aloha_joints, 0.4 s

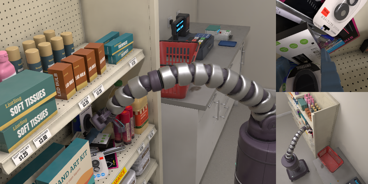R joints -31 19 -1 11 -12 14 35, 771 402 81, 58 19 -79, -10 98 16, 87. Torso joints 142. Camera -29 1422 987, 40 -79 -46, -90 -43 -6
[-0.539, 0.334, -0.012, 0.194, -0.203, 0.243, 0.619, 0.75, 0.142]

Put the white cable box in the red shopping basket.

[-0.575, 0.326, -0.005, 0.197, -0.114, 0.252, 0.455, 0.68, 0.142]
